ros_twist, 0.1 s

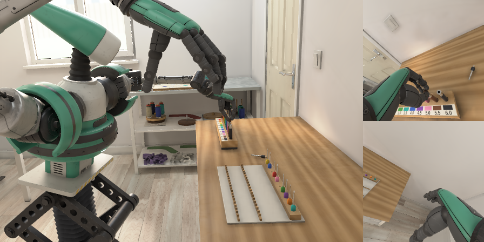R 480 -389 435, 0 0 -100, 100 0 0, 96, tips 15 -12 123, 21 106 124, 4 106 125, -13 107 122, -28 104 102. L 465 493 129, 16 -1 -99, -84 -53 -13, 2, tips 16 -39 124, 23 -56 125, 5 -57 125, -10 -43 55, -22 -42 51. Base. Camera 603 -880 522, -24 93 -28, 97 24 -5

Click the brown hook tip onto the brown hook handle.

right_twist: {linear: {x: 0.000, y: 0.000, z: 0.000}, angular: {x: 0.00, y: 0.00, z: 0.00}}
right_gripper: {position: 0.096}
right_thumb: {thumb_x: 0.000, thumb_y: 0.000, thumb_z: 0.000}
right_index: {index_x: 0.000, index_y: 0.000, index_z: 0.000}
right_middle: {middle_x: 0.000, middle_y: 0.000, middle_z: 0.000}
right_ring: {ring_x: 0.000, ring_y: 0.000, ring_z: 0.000}
right_little: {little_x: 0.000, little_y: 0.000, little_z: 0.000}
left_twist: {linear: {x: 0.004, y: -0.008, z: -0.005}, angular: {x: 0.58, y: 0.21, z: 0.04}}
left_gripper: {position: 0.000}
left_thumb: {thumb_x: 0.000, thumb_y: 0.000, thumb_z: 0.000}
left_index: {index_x: 0.000, index_y: 0.000, index_z: 0.000}
left_middle: {middle_x: 0.000, middle_y: 0.000, middle_z: 0.000}
left_ring: {ring_x: 0.000, ring_y: 0.000, ring_z: 0.000}
left_little: {little_x: 0.000, little_y: 0.000, little_z: 0.000}
cmd_vel: {linear: {x: 0.000, y: 0.000}, angular: {z: 0.00}}
